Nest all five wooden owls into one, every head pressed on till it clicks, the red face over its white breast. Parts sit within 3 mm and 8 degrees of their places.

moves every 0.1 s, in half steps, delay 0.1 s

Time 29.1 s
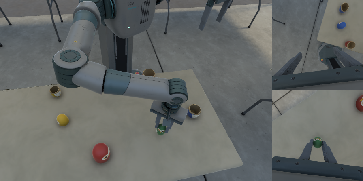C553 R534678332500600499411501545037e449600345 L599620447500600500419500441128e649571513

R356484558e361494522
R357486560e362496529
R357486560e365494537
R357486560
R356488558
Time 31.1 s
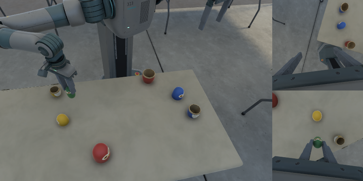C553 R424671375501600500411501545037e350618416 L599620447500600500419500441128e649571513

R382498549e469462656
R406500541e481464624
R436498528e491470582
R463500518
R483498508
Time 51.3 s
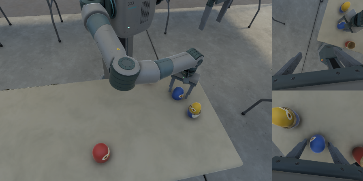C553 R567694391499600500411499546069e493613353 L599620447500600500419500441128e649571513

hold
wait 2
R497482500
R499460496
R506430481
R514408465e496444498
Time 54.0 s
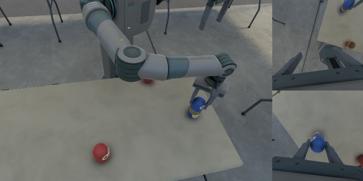C553 R583677362499600500411499546059e498603355 L599620447500600500419500441128e648571513

R498532501
R498528501
R497526500
R497526500
R497528500
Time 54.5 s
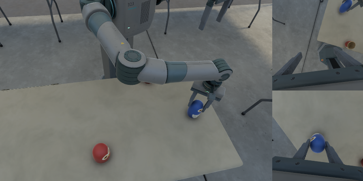C553 R583683362500600500411500546059e499607355 L599620447500600500419500441128e648571513

hold
R497528500
hold
R496528501
hold
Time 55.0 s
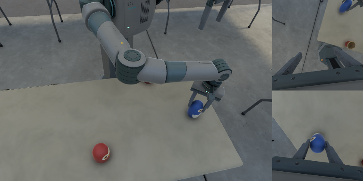C553 R583683362500600500411500546059e499608355 L599620447500600500419500441128e648571513

hold
R496506501
R491484504
R471460524
R447438550
R424426575e446450478
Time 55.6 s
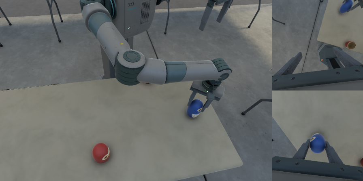C553 R582681363500600500411500546059e498607355 L599620447500600500419500441128e648571513

R409432589e438452477
R401444595
R399454599
R397458600
R396462601
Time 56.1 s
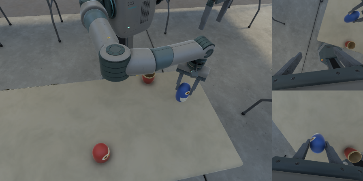C553 R565669380501600499411501546059e486598351 L599620447500600500419500441128e649571513

R394464602
R394468602e462472493
R393472603e470470497
R394476602e476470498
R397482600
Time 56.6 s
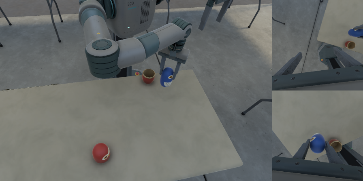C553 R545663399501600499411501546059e478593349 L599620447500600500419500441128e649571513

R404486592
R422494576
R442498556
R464500535
hold
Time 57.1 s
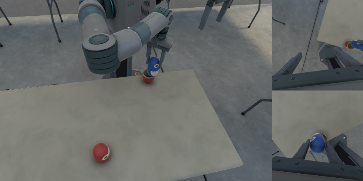C553 R530662415500600500411500545059e477589349 L599620447500600500419500441128e649571513

hold
hold
hold
R492510513
R488524524
R486548525
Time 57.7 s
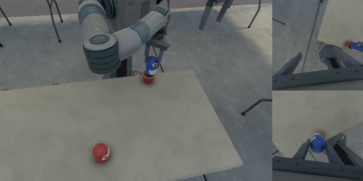C553 R528662416500600500411500546059e477589349 L599620447500600500419500441128e649571513

R490566517e519548498
R494578509e515562496
R497582502e510566497
R498572501e504558495
R498558501
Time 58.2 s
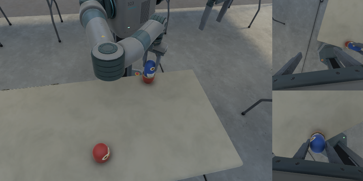C553 R527674419499600500411499546059e481597349 L599620447500600500419500441128e649571513

R498536501
hold
hold
hold
hold
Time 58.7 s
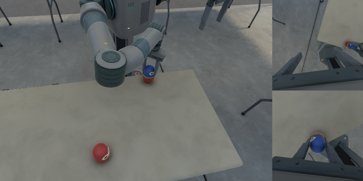C553 R527682419500600500411500546059e482603349 L599620447500600500419500441128e648571513

R498500501500500500519
hold
hold
hold
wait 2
R491482492
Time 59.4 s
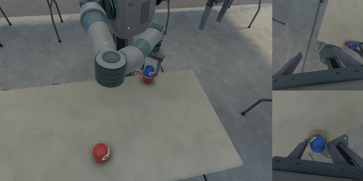C553 R527682419500600500411500546078e482604349 L599620447500600500419500441128e648572513

R485468476
R468460441
R450462407500500500520
R435470381
R429478369e315490487
